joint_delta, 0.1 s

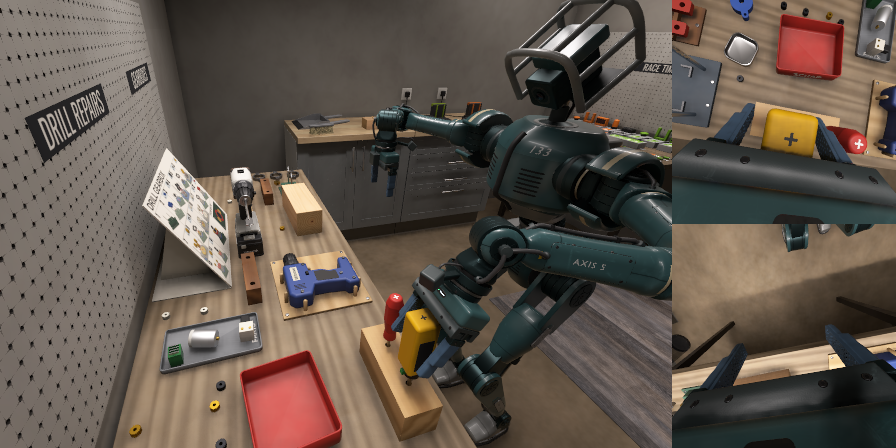R joints 93 62 -81 121 97 -99 59, 381 -252 167, 0 0 -100, 0 100 0, 110. L joints 92 58 -87 86 77 -69 29, 604 353 168, 48 -1 -87, -2 -100 0, 79. Torso joints 359. Base. Camera 840 653 592, -28 -82 -50, -95 30 3

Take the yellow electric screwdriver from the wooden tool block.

L500500500500500500500460
